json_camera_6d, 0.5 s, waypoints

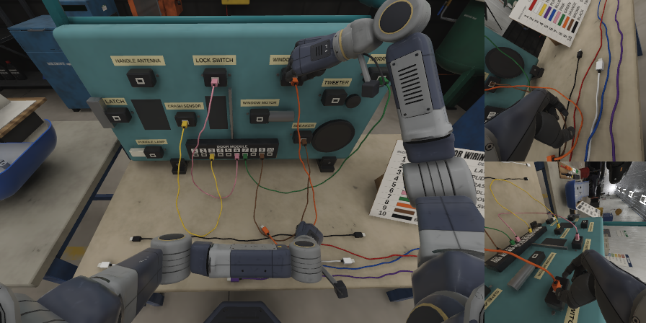R 151 -227 534, -1 -6 100, -100 6 -1, 11, tips 15 28 124, 15 66 126, 6 43 74, -10 40 66, -21 39 59. L 195 273 640, -15 54 83, -71 53 -47, 13, tips 15 -27 124, 15 -66 125, 7 -44 74, -10 -40 66, -21 -39 60. Base. Head 0 48. Camera 710, 0 -67 -75
{"right": {"position": [0.151, -0.227, 0.534], "rotation": [0.059, 0.996, 0.061, -0.998, 0.059, -0.006], "gripper": 0.011, "thumb": [0.015, 0.028, 0.124], "index": [0.015, 0.066, 0.126], "middle": [0.006, 0.043, 0.074], "ring": [-0.010, 0.040, 0.066], "little": [-0.021, 0.039, 0.059]}, "left": {"position": [0.195, 0.273, 0.640], "rotation": [0.691, 0.656, -0.304, -0.708, 0.528, -0.470], "gripper": 0.013, "thumb": [0.015, -0.027, 0.124], "index": [0.015, -0.066, 0.125], "middle": [0.007, -0.044, 0.074], "ring": [-0.010, -0.040, 0.066], "little": [-0.021, -0.039, 0.060]}, "base": [0.000, 0.000, 0.000], "head": [0.001, 0.838]}

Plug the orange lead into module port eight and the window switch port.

{"right": {"position": [0.151, -0.227, 0.534], "rotation": [0.059, 0.996, 0.062, -0.998, 0.059, -0.006], "gripper": 0.011, "thumb": [0.016, 0.028, 0.124], "index": [0.016, 0.065, 0.126], "middle": [0.006, 0.043, 0.073], "ring": [-0.010, 0.040, 0.066], "little": [-0.022, 0.039, 0.059]}, "left": {"position": [0.168, 0.228, 0.648], "rotation": [0.707, 0.703, -0.080, -0.625, 0.567, -0.536], "gripper": 0.015, "thumb": [0.015, -0.026, 0.124], "index": [0.015, -0.067, 0.125], "middle": [0.007, -0.044, 0.074], "ring": [-0.010, -0.040, 0.065], "little": [-0.022, -0.039, 0.059]}, "base": [0.000, 0.000, 0.000], "head": [0.004, 0.837]}
